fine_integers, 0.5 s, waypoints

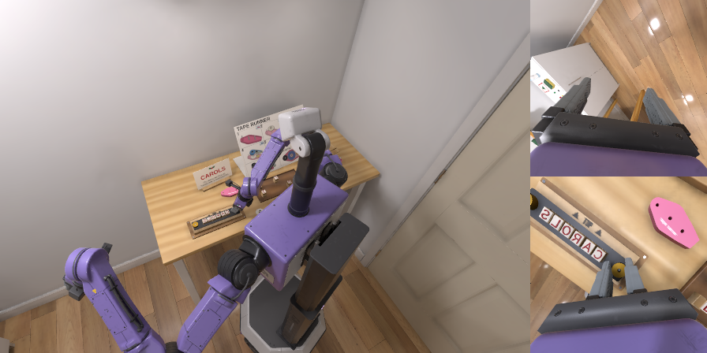R 388 -24 54, 34 16 -93, 43 -90 0, 25. L 359 589 285, 26 31 -91, -88 -32 -36, 94. Base. Camera -181 445 1142, 42 -50 -76, -73 -68 4
38793,-2402,5401,-29280,-6706,-5777,2471,35861,58862,28496,-22630,15183,-640,9400,0,0,0

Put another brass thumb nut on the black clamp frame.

38818,-2397,5189,-29234,-6665,-5642,3473,35856,58849,28505,-22628,15182,-640,9400,-14,3,4
